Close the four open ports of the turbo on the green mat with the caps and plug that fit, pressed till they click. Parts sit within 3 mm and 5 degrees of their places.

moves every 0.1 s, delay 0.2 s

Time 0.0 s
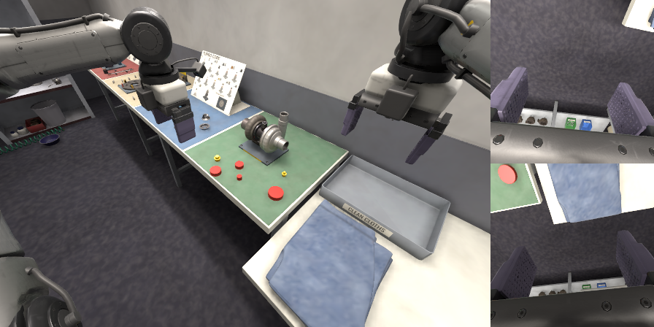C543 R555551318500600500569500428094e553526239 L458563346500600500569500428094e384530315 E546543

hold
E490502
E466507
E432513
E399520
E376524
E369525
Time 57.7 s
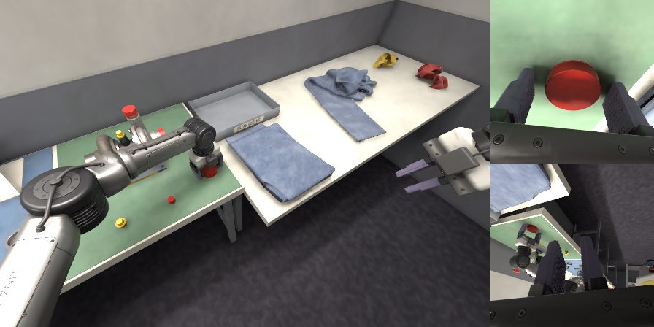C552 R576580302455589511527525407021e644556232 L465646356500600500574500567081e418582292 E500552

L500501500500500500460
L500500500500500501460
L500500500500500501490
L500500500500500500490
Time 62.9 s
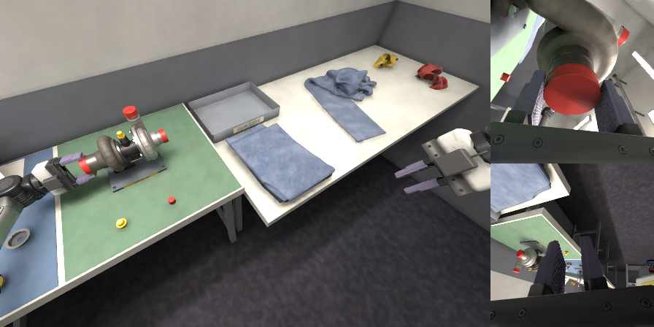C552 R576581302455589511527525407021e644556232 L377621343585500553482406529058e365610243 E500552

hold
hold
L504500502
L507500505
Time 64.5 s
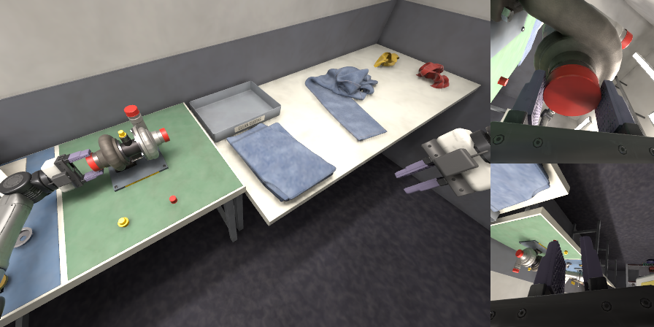C552 R576581301455588511526525407021e645556232 L381621346585501553482406530058e369614245 E500552

L501499500
hold
L502499501
hold
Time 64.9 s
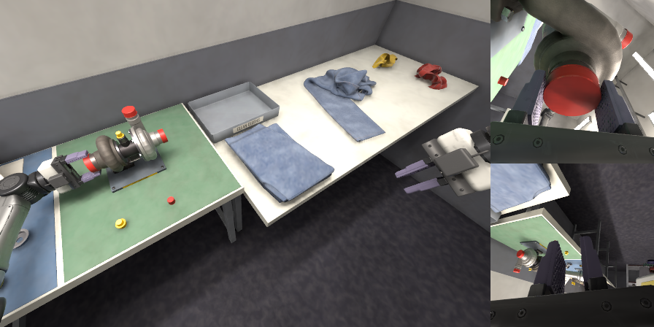C552 R576581302455589511527525407021e644556232 L380621345585500553482406530058e369615244 E500552

hold
L500499499
L499499499
hold
L498499498
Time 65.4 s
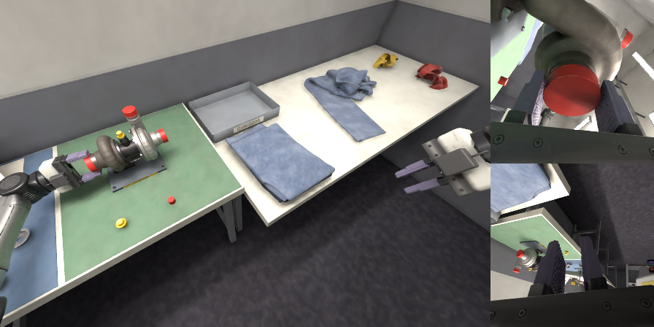C552 R576581302455589511527525407021e644556232 L380621346585500553482406530058e369615244 E500552

hold
hold
L498499498501500499514
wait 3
L498500498
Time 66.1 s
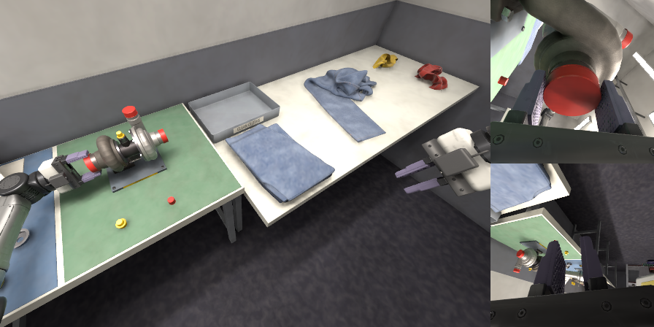C552 R576581302455589511527525407021e644556232 L380621346585500553482406530058e369615244 E500552

hold
L501500501500500500500
hold
L500500500
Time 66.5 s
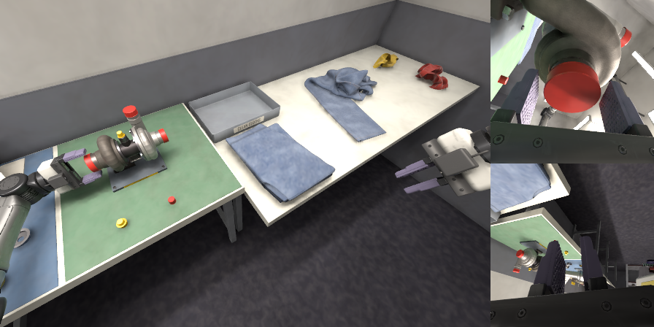C552 R576581302455589511527525407021e644556232 L380620345585500553481406529072e369615244 E500552

hold
hold
L495500497
L488499493
L478494487
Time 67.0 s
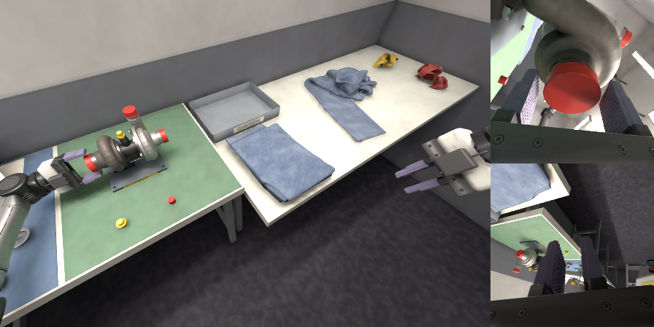C552 R576581302455589511527525407021e644556232 L380620345585500553481406529072e369615244 E500552

L472487482e492495491
L473479483e491493491
L480476488
L488479493
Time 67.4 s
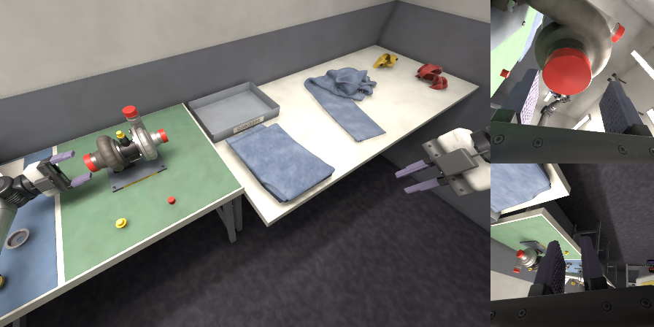C552 R576581302455589511527525407021e644556232 L374619342585500553481406529072e367614242 E500552

L493485496
L497493498
hold
L501500500
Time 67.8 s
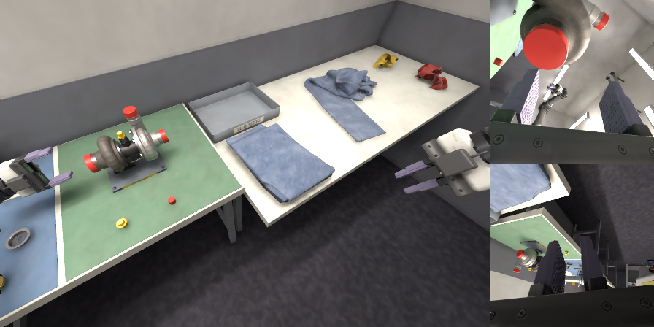C552 R576581302455589511527525407021e645556232 L366610337585500553482406529072e364611239 E500552

hold
hold
hold
hold
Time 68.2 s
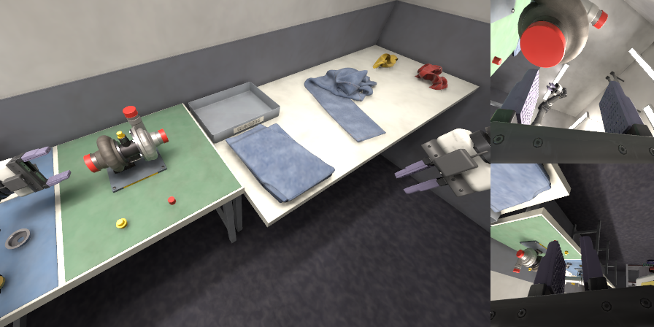C552 R576581302455589511527525407021e644556232 L366609337585500553481406529072e363610239 E500552

hold
hold
hold
hold
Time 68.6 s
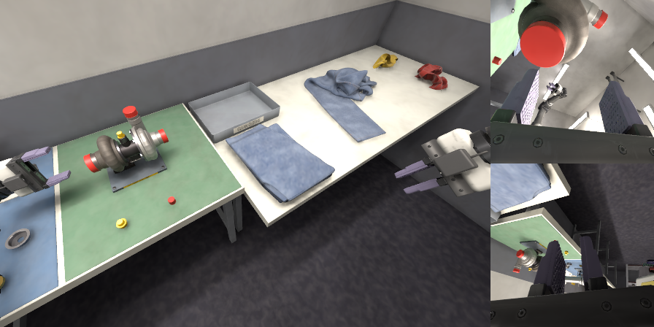C552 R576581302455589511527525407021e644556232 L366609337585500553481406529072e363610239 E500552

hold
hold
hold
hold
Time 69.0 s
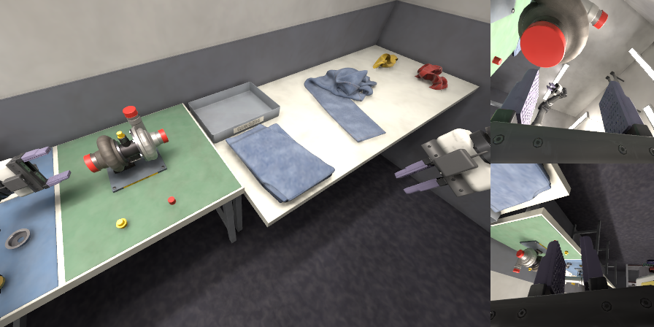C552 R576581302455589511527525407021e644556232 L366609337585500553481406529072e363610239 E500552

done
